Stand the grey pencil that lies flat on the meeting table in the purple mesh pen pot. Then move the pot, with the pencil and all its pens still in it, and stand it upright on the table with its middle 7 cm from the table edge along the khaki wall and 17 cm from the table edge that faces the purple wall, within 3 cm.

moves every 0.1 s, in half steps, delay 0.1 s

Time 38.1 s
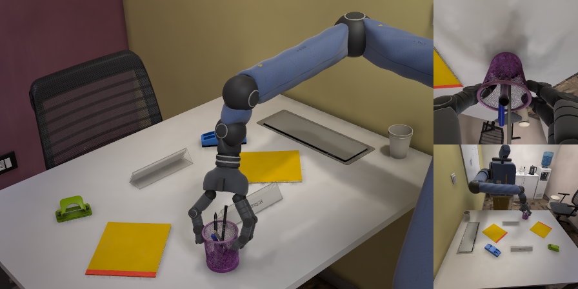C530 R488746573485589457595501469075t500447676i515547676m485543675e586660677

hold
hold
R499480497
R499458497501500498500
R501430498502504497500
R502412504502512492500
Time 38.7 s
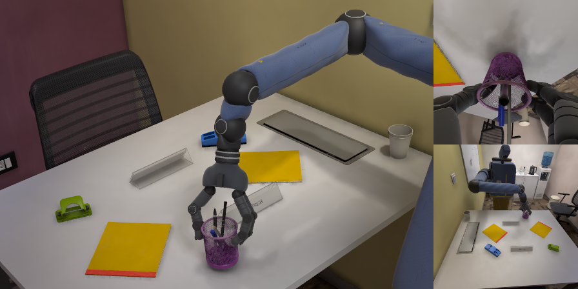C530 R488742573486589457595500469074t500448676i515547676m485542675e586657677

R505404524505526487500
R511412548508538479500
R518438577509544477500e526440506
R523468604509546477500e541452517
R527488617509546480500e553434517
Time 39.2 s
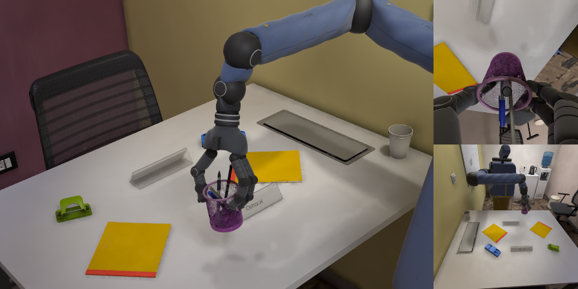C530 R490721583487593465583491445074t500448676i515547676m485542675e590641677

R527496620509544480500e557412510
R527496620510542483500e552430510
R527498620512544484500e547454511
R527500620511544485500e544448505
R526498619511544485500e539456504
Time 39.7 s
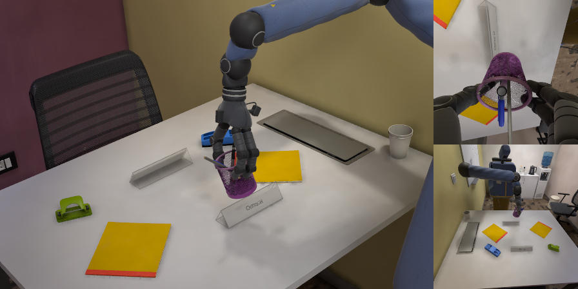C530 R498720619491597478548485414074t500448676i515547676m485542674e607622682

R527496620511544488500e536450498
R527498620511544488500e532456498
R527496620513544489500e528470500
R526500619512546491500e522466494
R526500619514546492500e520468493
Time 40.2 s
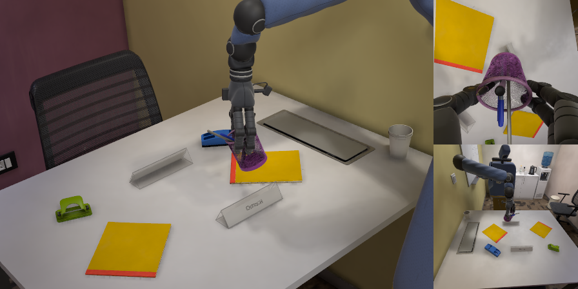C530 R504719648494599488513489401074t500448676i515547676m485542674e615613682

R527496620516546493500e516484500
R528498618515544495500e515502506
R527498620515544495500e510490499
R527498620514546496500e502482492
R526496619515546497500e502490497
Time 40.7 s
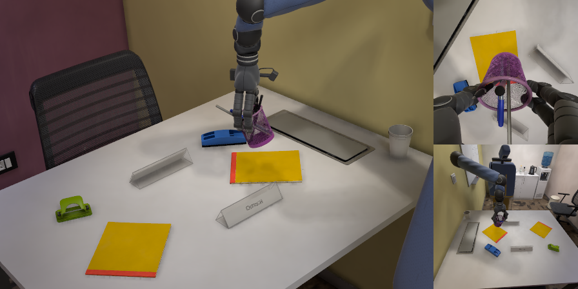C530 R511720682497600501471500404074t500448676i515547676m485542674e620608682

R527498617517546498500e501510505
R527500617516544500500e499518509
R527500620516544500500e497522510
R526498619517544503500e494524510
R526498619519546504500e492526509
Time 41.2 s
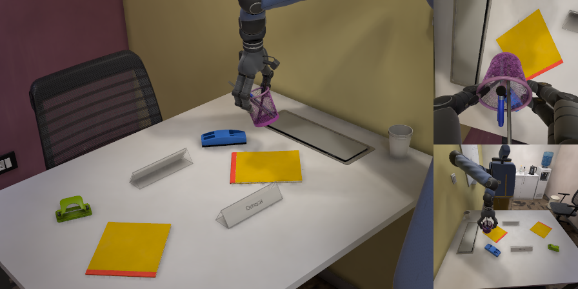C530 R518720714501599513434510425074t500448676i515547676m485542674e622608683

R527500617519544504500e488530509
R527500617518544506500e485532510
R526500619518544506500m500493499e483538509
R527500620518544508500e479538509
R527502617518542508500
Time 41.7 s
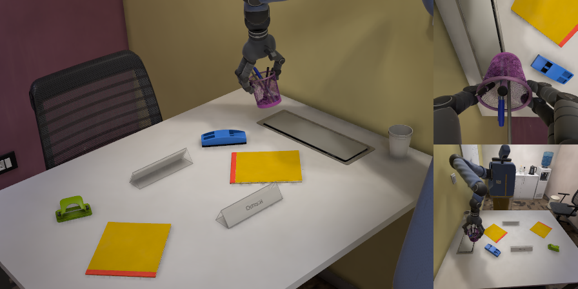C530 R526720751505596526408514464074t500448676i515547676m485542674e620616685

R526498619520542509500
R524502618522542510500
R524514614522544513500
R524528606521544515500
R519550587518536513500
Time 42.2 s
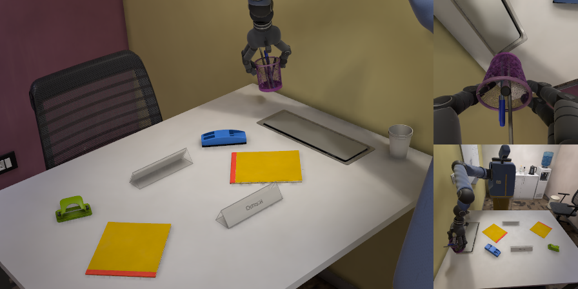C530 R532721780508592538400508501074t500448676i515547676m485542674e615625687

R515570566514524508500
R508572537510512503500
R504562516506504501500
R501548503
R502534501
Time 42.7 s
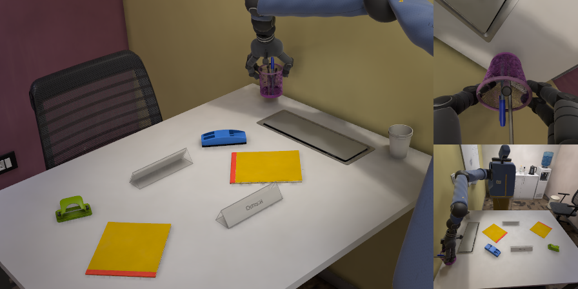C530 R535737797510589544402500522074t500448676i515547676m485542674e609641688

R501518498
hold
hold
hold
hold
hold
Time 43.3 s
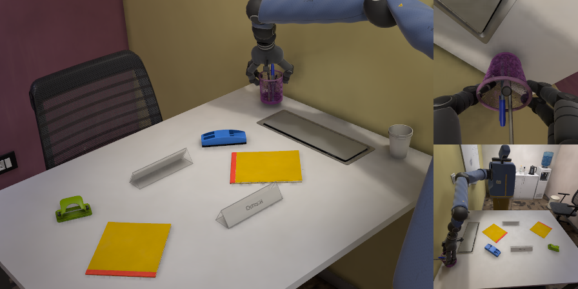C530 R535742797510589545402500521074t500448676i515547676m485542674e609645689

R500496496
hold
R500494496
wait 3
R500500496
R500506496
R502508497
R502506497
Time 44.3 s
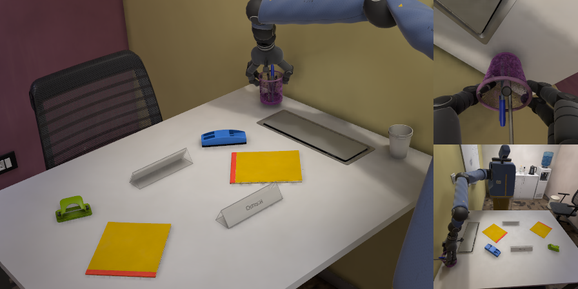C530 R535743797510589545402500521074t500448676i515547676m485542674e609645689

R502504497
R500504496
R500504496
R500504496
R500504496
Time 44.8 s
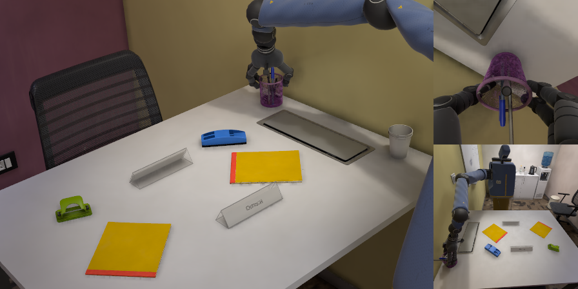C530 R535745797510589545402500521074t500448676i515547676m485542674e609647689

R502504497
R500494496
hold
hold
hold
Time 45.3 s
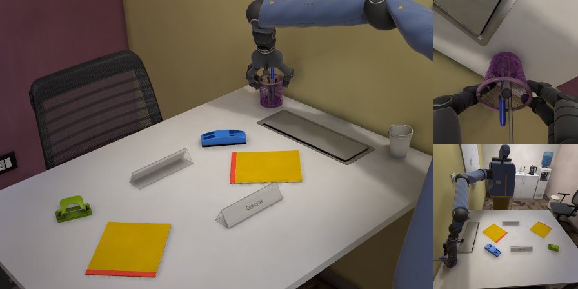C530 R535745797510589544402500521074t500448676i515547676m485542675e609647690

hold
hold
Rt500510499i500491499m500495499
R501494498t500502500i500498500m500499500
Rt500499500i500501502m500501502
Rt500498500i500502502m500502503
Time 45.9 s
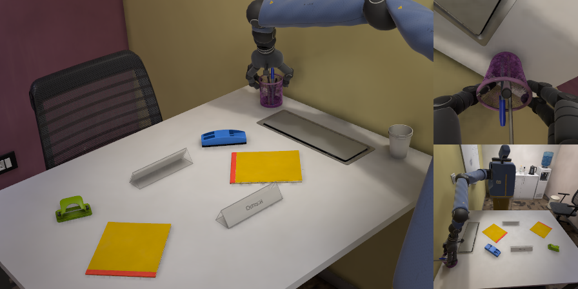C530 R535745797510589544402500521076t500447676i515548676m485543675e609647690

Rt500497500i500503502m500503503
Rt500495500i500506501m500506502
Rt500494500i500507500m500510501
Rt500498500i500505500m500509500
Rt500501500i500502500
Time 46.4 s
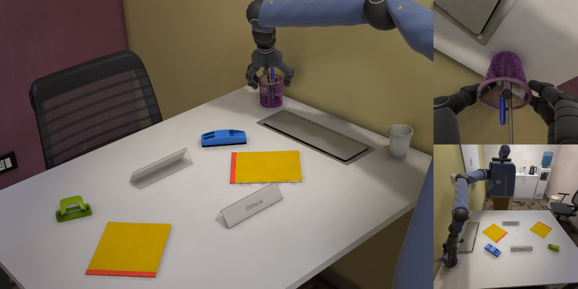C530 R535745797510589545402500521090t500441676i515555678m485552678e609647689

R501486491t500497500i500505500m500508500
R498474483m500506500
R497456477
R494446471
R492430463
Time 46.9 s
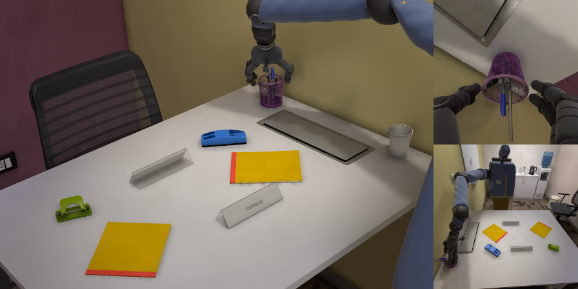C530 R535739794510589545402500521099t500438676i515560678m485560678e611643690

R490420453
R489416443e506448490
R485420431
R483430430
R484440435
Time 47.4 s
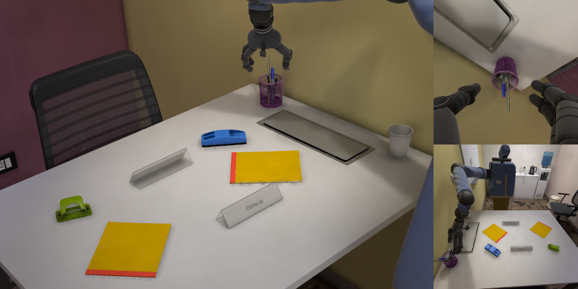C530 R532720780509589545402499521100t500438676i515561678m485560678e617628689

R489454447
R491462460e492474486
R496478475e486482487
R496488486
hold
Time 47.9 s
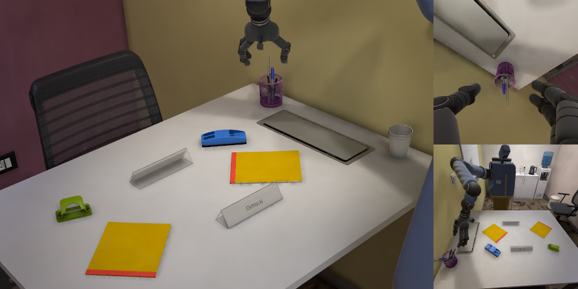C530 R529710770510589545402500521100t500438676i515561678m485560678e619618686

hold
hold
hold
hold
hold
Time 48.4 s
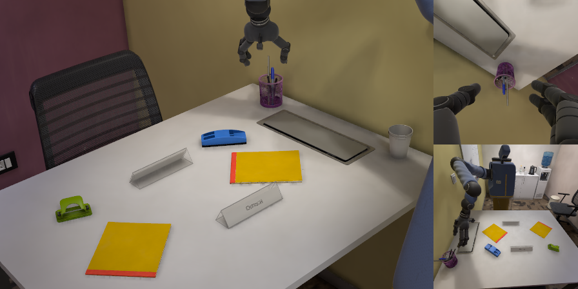C530 R529711770510589545402500521100t500438676i515561678m485560678e618618686

hold
hold
hold
hold
hold
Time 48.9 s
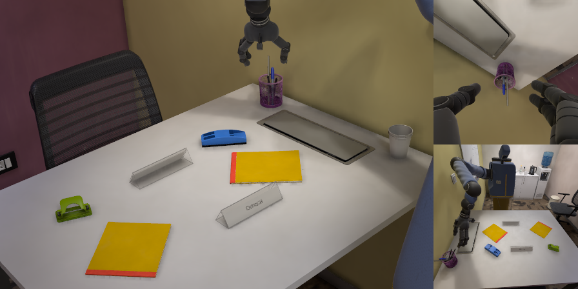C530 R529711770510589545402500521100t500438676i515561678m485560678e618618686

done
